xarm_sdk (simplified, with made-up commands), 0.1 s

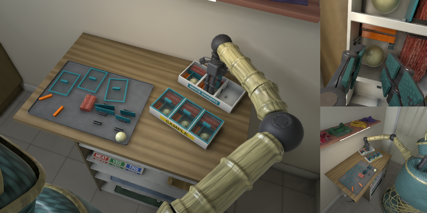R 852 -433 53, -16 -6 -99, 81 -58 -10, 40. Base. Camera 43 -258 954, 58 5 -82, 16 -99 5
arm.set_servo_cartesian([852.4, -432.8, 53.3, -174.2, 8.0, 55.0])
arm.set_gripper_position(302)
base.move(0.0, 0.0, 0.0)

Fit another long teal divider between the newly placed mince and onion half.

arm.set_servo_cartesian([851.0, -419.7, 86.7, -174.2, 8.0, 55.1])
